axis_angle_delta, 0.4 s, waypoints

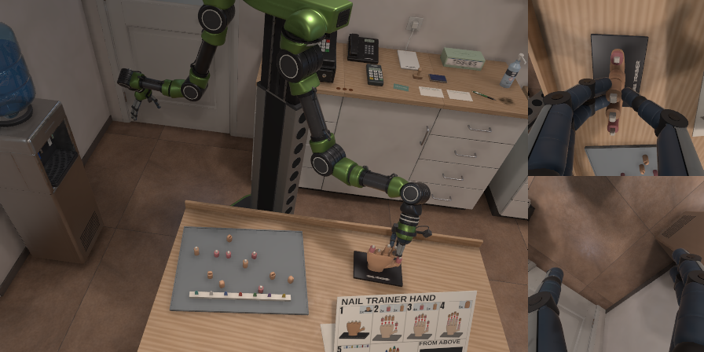R 248 -611 864, 0 0 -100, 100 0 0, 126, tips 0 -75 146, 12 74 147, -12 74 147. L 101 779 1005, -4 -3 -100, 83 56 -5, 10, tips 0 14 145, 12 -14 146, -12 -14 146. Base. Camera 1062 1015 2182, -52 -48 -71, -72 69 6

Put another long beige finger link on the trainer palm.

right position: 0.0 0.0 0.0
left position: 0.1 0.0 2.8; rotation: -0.14 0.06 -0.99 0.4; gripper: 2.7; thumb: 0.0 1.0 0.0; index: 0.0 -1.0 0.0; middle: 0.0 -1.0 0.0
base: 0.0 0.0 0.0
